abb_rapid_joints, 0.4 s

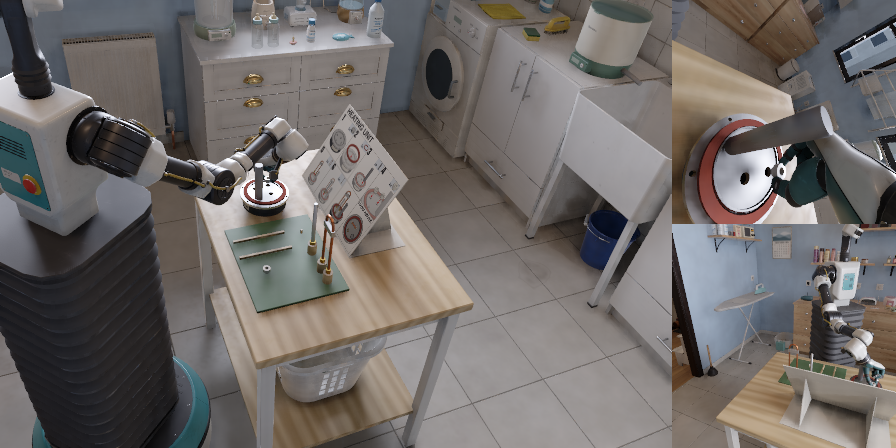R joints 42 7 55 45 -85 -104, 603 -182 75, 34 3 -94, -7 100 1, 8, tips 15 31 124, 15 62 125, 7 45 63, -10 43 56, -22 42 51. Torso joints 428. Base. Camera -731 -965 1233, 70 28 -65, 44 -89 9
MoveAbsJ [41.9,6.5,55.4,44.5,-84.8,-103.7], vmax, fine, tool0;
g_MoveTo 7.5;
Set_thumb [15.2,31.0,124.2];
Set_index [15.4,62.3,125.3];
Set_middle [6.7,44.9,63.0];
Set_ring [-10.1,43.4,55.7];
Set_little [-21.9,41.6,50.6];
Set_torso [428.5];
Set_base [0.0,0.0,0.0];

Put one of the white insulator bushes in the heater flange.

MoveAbsJ [41.7,6.6,55.2,44.6,-84.5,-103.9], vmax, fine, tool0;
g_MoveTo 0.0;
Set_thumb [16.0,43.1,120.7];
Set_index [17.3,50.5,121.4];
Set_ring [-10.2,43.6,55.5];
Set_little [-21.5,41.6,50.6];
